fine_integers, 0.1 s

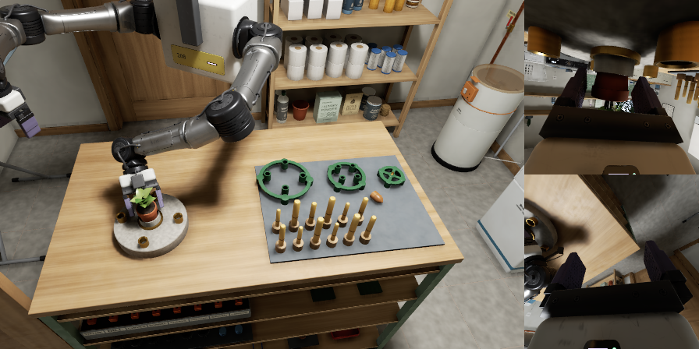R 619 -234 281, 0 0 -100, 0 -100 0, 94. L 599 114 87, 53 55 -64, -72 69 0, 72. Base. Camera 1030 642 882, -63 -26 -73, -40 92 2
61912,-23420,28118,31415,-1,5,9400,59941,11353,8700,-9028,21196,4211,7152,0,0,0

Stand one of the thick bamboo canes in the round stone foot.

61913,-23425,28123,31415,-1,6,9400,59041,10413,10200,-9028,21197,4209,7152,-10,22,4
